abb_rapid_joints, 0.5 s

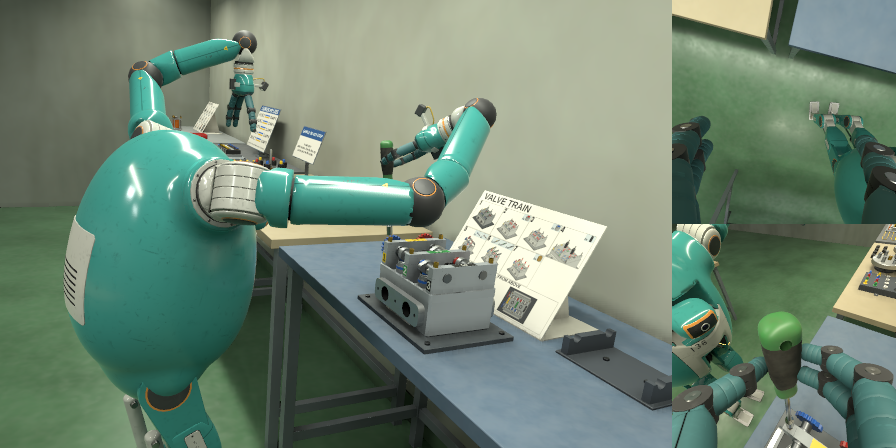R joints 83 51 -29 69 132 -104 31, 465 -123 1231, -34 78 -52, 92 40 1, 25, tips 0 -22 145, 12 21 146, -12 19 146. L joints 166 97 -131 94 -60 111 -68, 337 430 1255, 0 0 -100, 0 -100 0, 126, tips 0 75 145, 12 -74 147, -12 -74 147. Torso joints 484. Base. Camera -417 -1158 1400, 56 79 -24, 82 -56 7
T_ROB_R: MoveAbsJ [82.8,50.6,-29.1,68.7,131.8,-103.7,31.2], vmax, fine, tool0;
T_ROB_R: g_MoveTo 24.6;
T_ROB_R: Set_thumb [0.0,-21.9,144.9];
T_ROB_R: Set_index [11.5,20.8,145.8];
T_ROB_R: Set_middle [-11.5,18.8,145.9];
T_ROB_L: MoveAbsJ [165.8,97.2,-130.5,93.9,-59.9,110.6,-67.7], vmax, fine, tool0;
T_ROB_L: g_MoveTo 126.1;
T_ROB_L: Set_thumb [0.0,75.1,145.5];
T_ROB_L: Set_index [11.5,-74.0,146.5];
T_ROB_L: Set_middle [-11.5,-74.0,146.5];
Set_torso [483.7];
Set_base [0.0,0.0,0.0];

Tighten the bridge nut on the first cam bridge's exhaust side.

T_ROB_R: MoveAbsJ [82.2,50.6,-29.1,68.9,131.6,-103.6,30.7], vmax, fine, tool0;
T_ROB_R: g_MoveTo 9.7;
T_ROB_R: Set_thumb [0.0,5.2,132.8];
T_ROB_R: Set_index [11.5,-2.2,137.1];
T_ROB_R: Set_middle [-11.5,-0.4,138.0];
Set_base [0.1,0.0,0.0];
